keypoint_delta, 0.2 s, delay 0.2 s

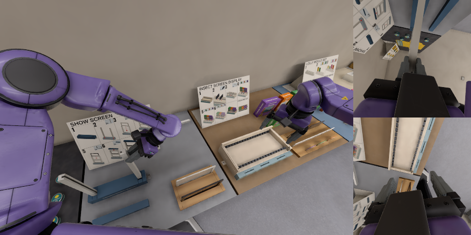R 414 452 313, 0 100 0, 73 0 -69, 94. L -185 490 225, -76 59 -28, 35 1 -94, 19. Base. Camera 774, 0 75 66, 100 0 0

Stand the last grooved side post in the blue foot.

R500500500 L501508501492498516505499480 B500500500
